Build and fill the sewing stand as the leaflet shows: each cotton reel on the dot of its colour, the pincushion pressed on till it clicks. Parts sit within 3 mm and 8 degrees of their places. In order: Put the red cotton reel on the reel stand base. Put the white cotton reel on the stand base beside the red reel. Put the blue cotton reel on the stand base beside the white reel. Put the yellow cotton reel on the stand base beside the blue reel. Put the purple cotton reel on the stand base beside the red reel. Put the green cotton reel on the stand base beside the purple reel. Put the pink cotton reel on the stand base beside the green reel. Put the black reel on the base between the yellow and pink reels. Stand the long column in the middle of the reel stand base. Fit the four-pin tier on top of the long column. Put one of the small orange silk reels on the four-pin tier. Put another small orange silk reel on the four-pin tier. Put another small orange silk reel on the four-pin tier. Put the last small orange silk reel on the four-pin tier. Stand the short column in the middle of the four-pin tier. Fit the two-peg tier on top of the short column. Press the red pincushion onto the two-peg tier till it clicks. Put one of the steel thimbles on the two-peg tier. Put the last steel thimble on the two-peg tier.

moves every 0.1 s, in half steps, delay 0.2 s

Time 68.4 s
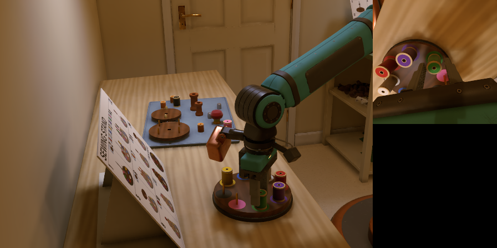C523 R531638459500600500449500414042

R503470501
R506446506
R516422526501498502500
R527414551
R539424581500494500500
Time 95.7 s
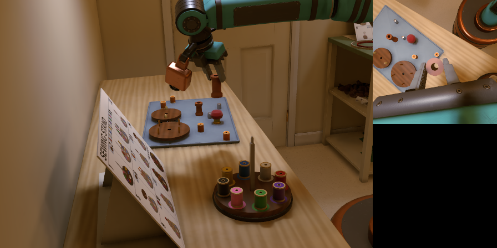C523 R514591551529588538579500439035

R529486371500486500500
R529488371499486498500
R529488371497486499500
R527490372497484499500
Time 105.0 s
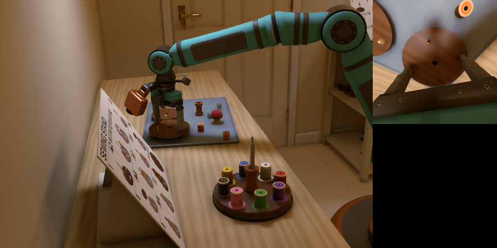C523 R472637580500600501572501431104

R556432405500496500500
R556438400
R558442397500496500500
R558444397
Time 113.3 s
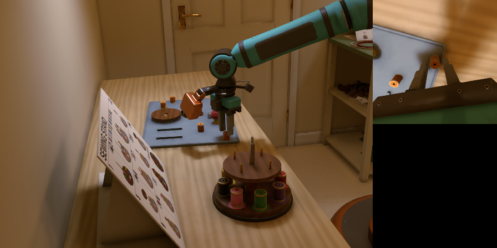C523 R520641563500600500549500413035

R502504499500500500482
hold
hold
hold
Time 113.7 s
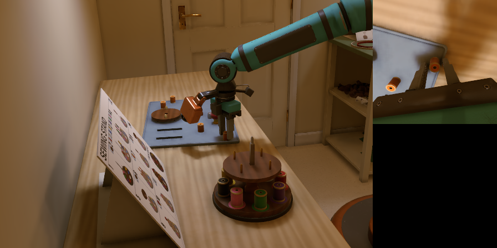C523 R520644563500600500549500413028

R504494498
R503476494501500502494
R505456484
R511434453
R519426420498502501500
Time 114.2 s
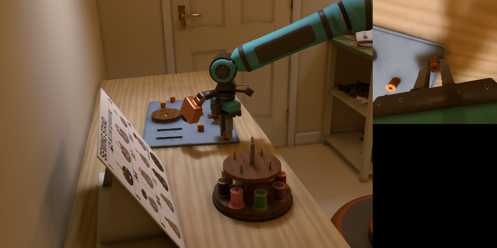C523 R520643563500600500549500413022

R522426393500504500500
R526434382499506498500
R527440377499506498500
R528446374497506499500
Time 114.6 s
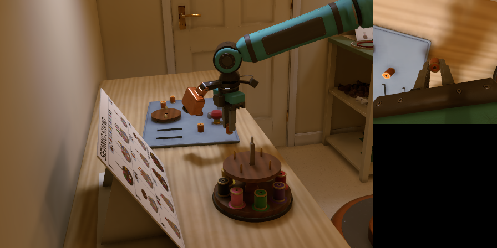C523 R522632551499600501548501412022

R527448372498506501500
R526450371
R528454370498504501500
R528456370497506499500
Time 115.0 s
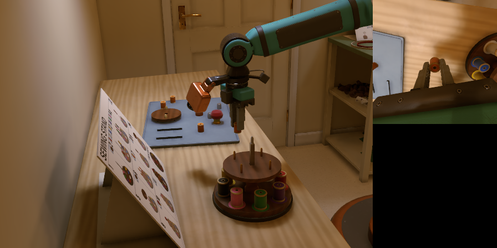C523 R527622530500600501545501411022

R530460369499506498500
R526464366499506498500
R528468365500506500500
R528472365498506501500
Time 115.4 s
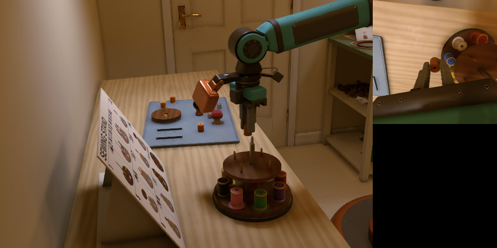C523 R531615508500600501542501409022

R529480367
R526490375497504499500
R522506400
R516516432
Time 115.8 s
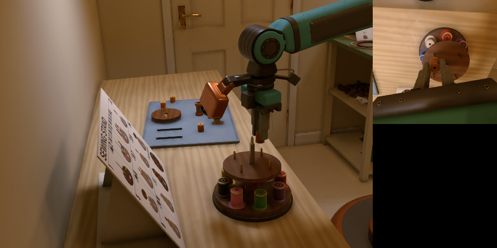C523 R536610484499600501539501408022

R509516466
hold
hold
hold
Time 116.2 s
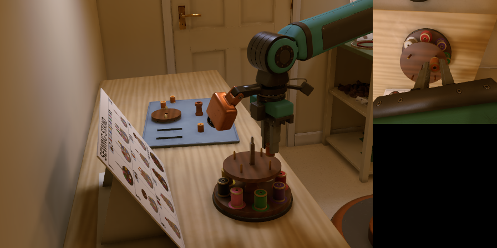C523 R539612470500600500538500408022

hold
R500504500
R500510500
R500518500
R500520500
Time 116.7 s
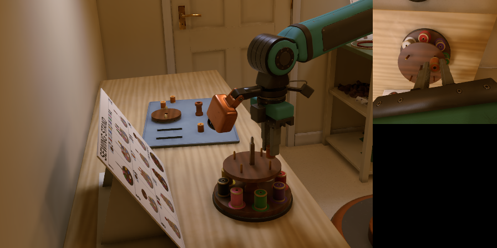C523 R539613470500600500538500408022

R502524499
R503528501
R503528501
R501522502
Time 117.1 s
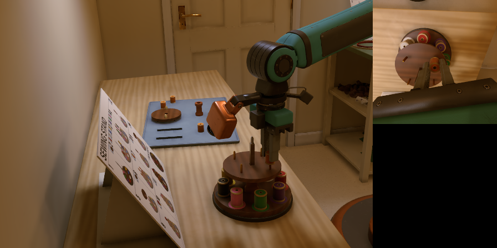C523 R538617470500600500538500408022

R501514502
hold
hold
R502498499500502500513
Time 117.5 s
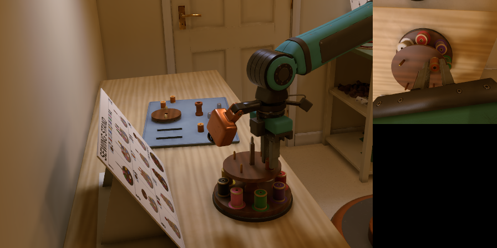C523 R538621470500600500538500408022

hold
hold
R503486501
R503466501
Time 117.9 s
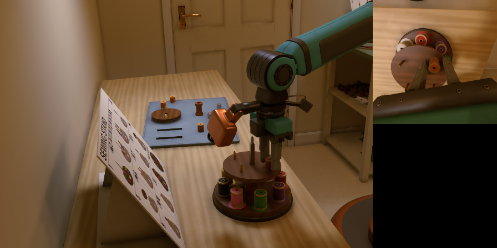C523 R538621470500600500538500407035

R502454517
R501452540
R497466576
R495478605
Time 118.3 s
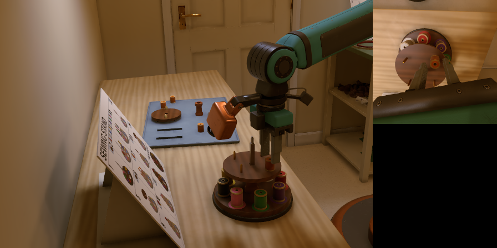C523 R539616471500600500538500407035

R489490624
R485496630
R479504631
R476510630
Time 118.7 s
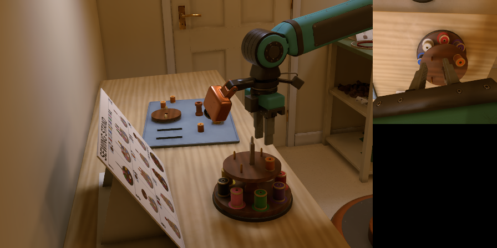C523 R537612489500600499537499407035

R472512630
R469514630
R466516629
R464518628
